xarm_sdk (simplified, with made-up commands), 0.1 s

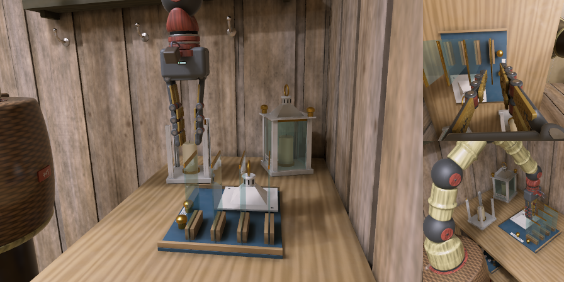R 581 -103 223, 0 1 -100, -98 17 1, 26. Base. Camera 635 -793 365, -1 97 -22, 100 0 -4
arm.set_servo_cartesian([581.1, -103.4, 222.6, 179.6, 0.5, -100.0])
arm.set_gripper_position(165)
base.move(0.0, 0.0, 0.0)

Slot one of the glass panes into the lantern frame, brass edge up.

arm.set_servo_cartesian([582.7, -116.8, 211.8, 179.7, 0.0, -100.0])
base.move(-0.1, -0.1, 0.0)
